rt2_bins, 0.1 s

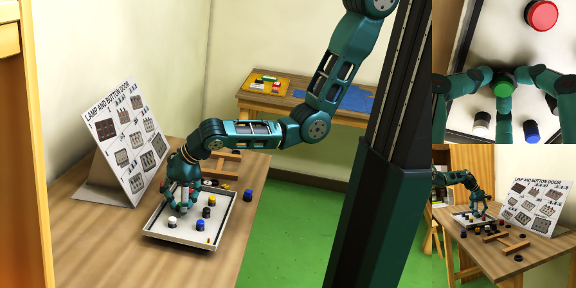R 499 -9 44, 0 1 -100, -85 53 1, 26, tips 0 -23 152, 19 11 152, -17 10 152. Base. Camera 682 971 696, -24 -88 -42, -97 22 9

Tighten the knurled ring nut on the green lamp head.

0 128 128 128 128 128 84 237 128 128 128 128 128 128 128 128 128 128 128 128
